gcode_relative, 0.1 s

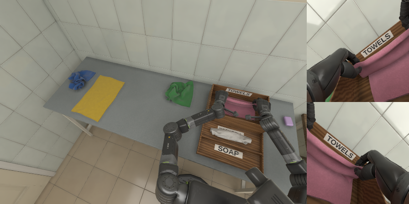R 714 -192 100, 54 2 -84, 84 8 54, 2, tips 16 43 122, 21 60 125, 4 61 124, -13 56 121, -28 59 109. L 716 19 99, 55 -5 -84, -83 9 -55, 1, tips 16 -42 123, 20 -59 126, 5 -57 125, -13 -51 122, -28 -53 109. Base. Camera 10 220 1010, 48 24 -84, 34 -94 -7

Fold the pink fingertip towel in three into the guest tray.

T1 G91 G1 X-4.3 Y0.0 Z-3.5 A0.2 B1.4 C0.0 S0.0
T2 G91 G1 X-4.3 Y0.0 Z-3.1 A0.2 B1.6 C0.0 S0.0
